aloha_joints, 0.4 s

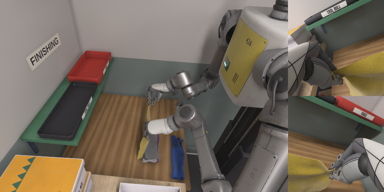R joints -5 16 -52 128 -34 -87 72, 422 -104 234, 21 13 -97, 92 -37 15, 0, tips 18 46 135, 25 57 136, 6 50 133, -11 51 131. L joints 15 39 -74 132 -23 -91 97, 424 112 235, 21 -15 -97, -96 -23 -17, 0, tips 17 -43 136, 18 -57 136, 7 -48 68, -11 -46 60. Torso joints 937. Base. Camera 437 574 885, 3 -75 -66, -100 -8 4
[0.267, 0.680, -1.289, 2.306, -0.409, -1.583, 1.692, 0.00, 0.017, -0.043, 0.136, 0.018, -0.057, 0.136, 0.007, -0.048, 0.068, -0.011, -0.046, 0.060, -0.089, 0.282, -0.906, 2.230, -0.597, -1.520, 1.259, 0.00, 0.018, 0.046, 0.135, 0.025, 0.057, 0.136, 0.006, 0.050, 0.133, -0.011, 0.051, 0.131, 0.937, 0.000, 0.000, 0.000]

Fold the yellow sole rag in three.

[0.213, 0.679, -1.323, 2.327, -0.478, -1.596, 1.693, 0.00, 0.020, -0.064, 0.128, 0.021, -0.037, 0.128, 0.007, -0.048, 0.068, -0.011, -0.046, 0.060, -0.151, 0.294, -0.940, 2.256, -0.649, -1.505, 1.270, 0.00, 0.020, 0.066, 0.128, 0.022, 0.043, 0.131, 0.006, 0.049, 0.133, -0.011, 0.051, 0.131, 0.938, 0.000, 0.000, 0.000]
